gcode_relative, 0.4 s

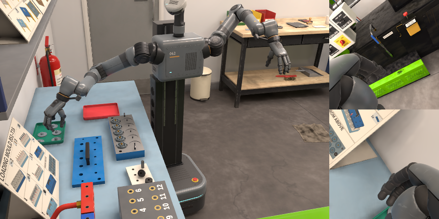R 276 -736 110, -1 0 -100, 36 -93 -1, 33, tips 17 22 123, 26 71 124, 6 72 124, -13 40 67. L 424 405 330, -1 0 -100, -100 -7 1, 96, tips 17 13 122, 29 -106 123, 6 -107 125, -18 -107 121. Base. Camera 1753 -730 928, -83 32 -46, 35 94 1

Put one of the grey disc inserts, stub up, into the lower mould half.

T1 G91 G1 X-16.5 Y-40.7 Z-18.8 A0.8 B-0.4 C-16.1 S33.2
